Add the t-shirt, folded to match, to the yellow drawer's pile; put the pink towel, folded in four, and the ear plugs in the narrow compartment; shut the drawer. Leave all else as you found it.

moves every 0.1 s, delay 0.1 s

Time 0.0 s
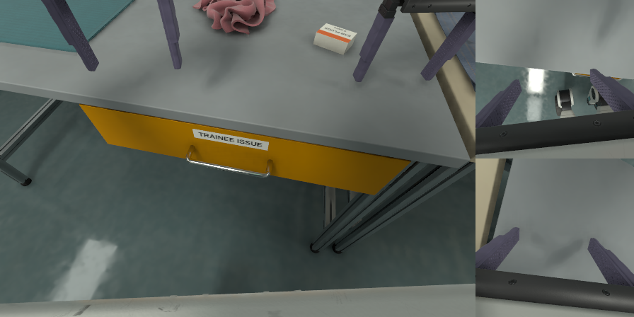C555 R579575345500600500400500496128e615521280 L460561332500600500600500504128e406504281 E498555

hold
E501490
E503466
E506436
E507417
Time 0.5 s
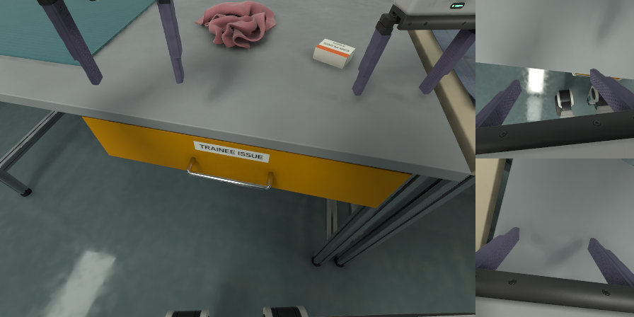C549 R581578343500600500400500497128e616524278 L461563331500600500600500503128e407507280 E499549

E507419
E505443
hold
hold
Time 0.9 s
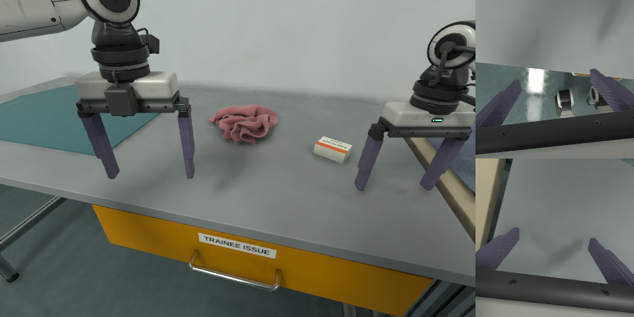C532 R583585339500600500400500500128e617531273 L464571330500600500600500501128e408514281 E500532

hold
hold
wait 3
E514501
E542503
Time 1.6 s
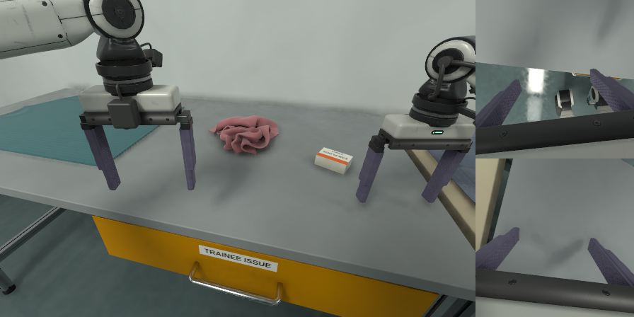C532 R585586338500600500400500501128e617531272 L465571331500600500600500499128e409515282 E501532

E575506
E599509
E607509
E593508
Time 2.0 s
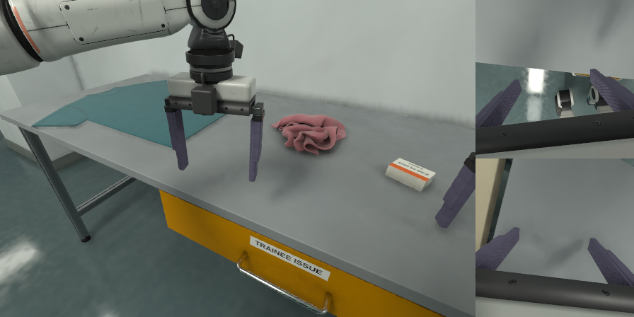C534 R620585301500600500407500537128e627531227 L506570337500600500593500463128e436514312 E522533

E563505
hold
hold
hold
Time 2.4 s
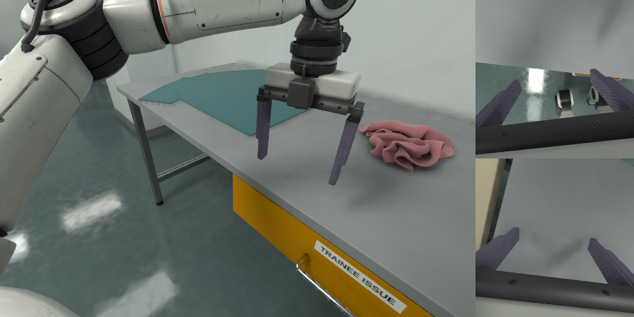C535 R634584274500600500417500556128e625530201 L530570334500600500583500444128e457513324 E534534

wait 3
E499500
E489501
E466502
E434503
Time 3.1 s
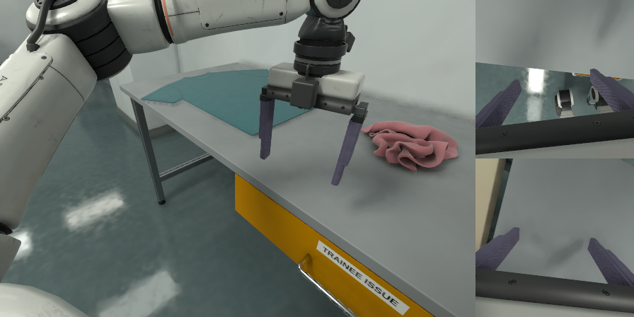C535 R633584277500600500416500554128e625530203 L528570335500600500584500446128e455513323 E533534

E402503
E376504
E358505
E350506
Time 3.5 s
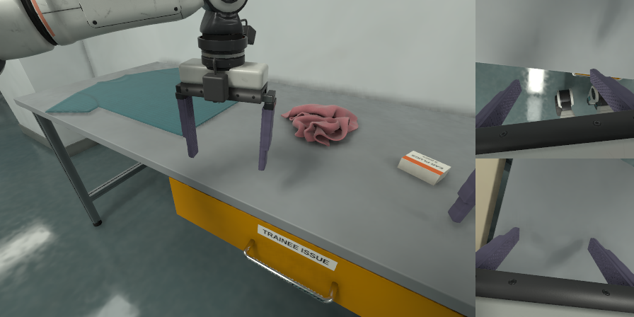C535 R600584326500600500401500515128e623530256 L480569335500600500599500486128e418513295 E509535

E353506
E366505
E388504
E419503
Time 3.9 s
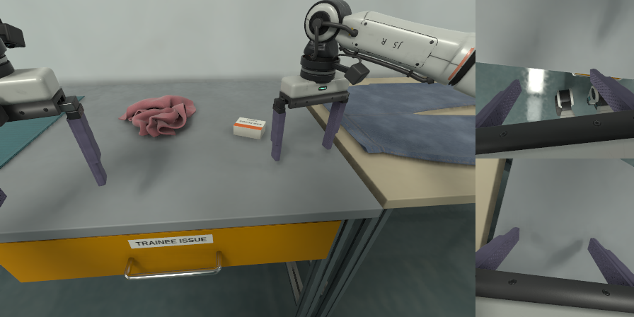C537 R521583364500600500411500454128e581529321 L419569301500600500589500546128e393512231 E473537

E453502
hold
hold
hold
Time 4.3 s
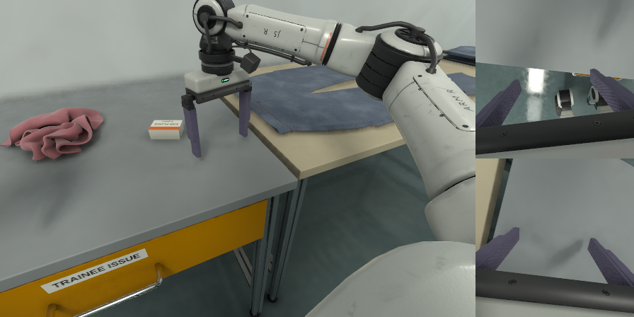C537 R491583364500600500423500436128e559529335 L405568281500600500576500565128e394512208 E460537

hold
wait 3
R500497500e500497500 L500497500e500497500
R500491500e500491500 L500491500e500491500
R500485500e500485500 L500485500e500485500
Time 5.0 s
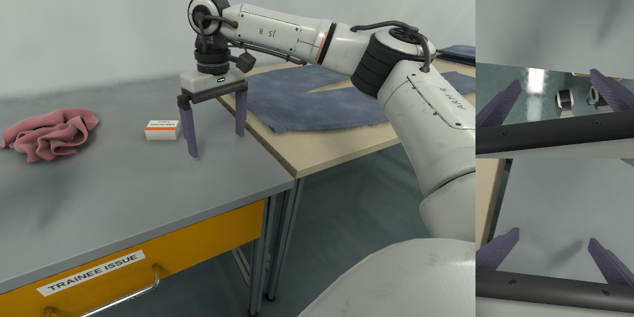C537 R490583364500600500424500435128e558528335 L404568281500600500576500565128e394511207 E460537

R500480500e500481500 L500480500e500481500
R500476500e499478500 L500476500e501478500
R500475500e499478500 L500475500e501478501
R500478500e500479500 L500477500e500479500
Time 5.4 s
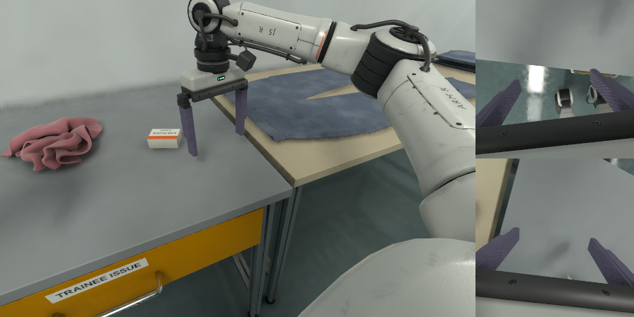C537 R490582364500600500424500435128e558527335 L404567281500600500576500565128e394510207 E460537

R500479500e500478500 L500478500e500478500
R500479500e500478500 L500479500e500478500
R500478500e500479500 L500479500e500479500
R500479500e500479500 L500480500e500479500
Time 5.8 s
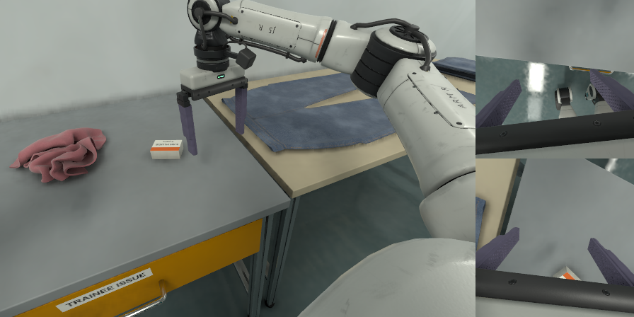C537 R490581365500600500424500435128e558527335 L404567281500600500576500565128e394510207 E460537

R500480500e500479500 L500479500e500479500
R500479500e500479500 L500479500e500479500
R500480500e500479500 L500480500e500479500
R500479500e500479500 L500479500e500479500
